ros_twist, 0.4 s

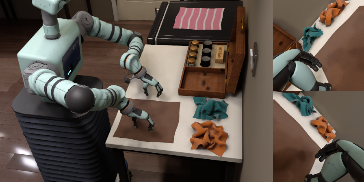R 442 -154 66, 0 1 -100, 100 2 0, 43, tips 13 12 104, 17 67 106, 4 68 105. L 437 77 56, 0 1 -100, -100 -1 0, 40, tips 13 -13 105, 18 -66 105, 3 -66 105. Base. Camera 753 -1133 1087, -24 74 -62, 97 23 -10

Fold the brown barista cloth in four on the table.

right_twist: {linear: {x: 0.000, y: -0.004, z: -0.009}, angular: {x: -0.02, y: 0.00, z: -0.02}}
right_gripper: {position: 0.039}
right_thumb: {thumb_x: 0.000, thumb_y: -0.011, thumb_z: 0.000}
right_index: {index_x: 0.000, index_y: 0.004, index_z: 0.000}
right_middle: {middle_x: 0.000, middle_y: -0.005, middle_z: 0.000}
left_twist: {linear: {x: -0.009, y: -0.003, z: -0.039}, angular: {x: 0.00, y: 0.00, z: 0.00}}
left_gripper: {position: 0.040}
left_thumb: {thumb_x: 0.000, thumb_y: 0.000, thumb_z: 0.000}
left_index: {index_x: 0.000, index_y: 0.000, index_z: 0.000}
left_middle: {middle_x: 0.000, middle_y: 0.000, middle_z: 0.000}
cmd_vel: {linear: {x: 0.000, y: 0.000}, angular: {z: 0.000}}
